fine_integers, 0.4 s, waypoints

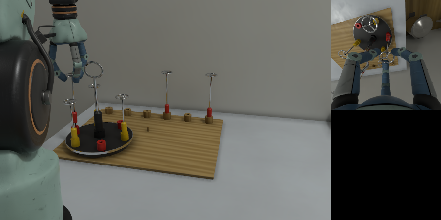R 440 174 201, 1 0 -100, 68 73 1, 29, tips 0 -22 147, 20 11 147, -19 11 147. Base. Camera -269 -257 423, 90 22 -38, 24 -97 -1
44045,17415,20135,11418,29183,73,2912,0,-2247,14654,1967,1145,14670,-1937,1134,14701,0,0,0

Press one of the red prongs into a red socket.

43770,18009,19309,11363,29212,84,4144,0,-3018,14655,2577,1502,14671,-2604,1494,14703,-13,6,-1
